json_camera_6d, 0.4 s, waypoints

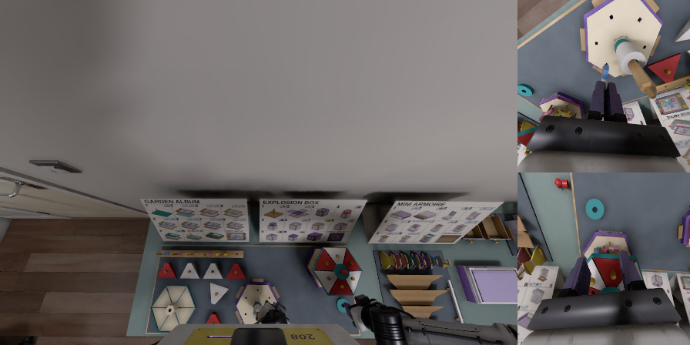R 336 465 656, 0 37 93, -97 23 -9, 48. L 49 503 685, 0 37 93, -80 -56 21, 5. Base. Head 0 69. Camera 995, 0 -36 -93
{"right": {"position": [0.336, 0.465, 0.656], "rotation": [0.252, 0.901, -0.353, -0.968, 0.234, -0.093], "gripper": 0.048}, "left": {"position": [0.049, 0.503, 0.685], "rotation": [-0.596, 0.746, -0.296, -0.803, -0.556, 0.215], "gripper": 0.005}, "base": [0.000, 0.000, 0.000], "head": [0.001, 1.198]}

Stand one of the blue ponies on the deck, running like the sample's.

{"right": {"position": [0.336, 0.465, 0.657], "rotation": [0.252, 0.901, -0.352, -0.968, 0.234, -0.094], "gripper": 0.048}, "left": {"position": [0.047, 0.549, 0.681], "rotation": [-0.507, 0.802, -0.317, -0.862, -0.473, 0.182], "gripper": 0.000}, "base": [0.000, 0.000, 0.000], "head": [0.001, 1.198]}
